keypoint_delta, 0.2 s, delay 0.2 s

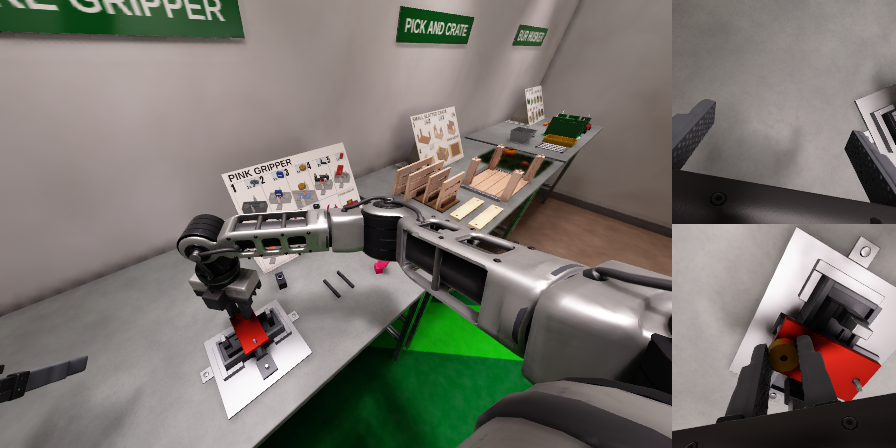R -206 443 265, 0 100 0, 98 0 -18, 23. L -426 350 121, -6 81 58, 100 0 9, 110. Base. Camera 525, 0 61 79, 100 0 0

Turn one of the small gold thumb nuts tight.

R501499499513501512485501485 L500500500 B500500500
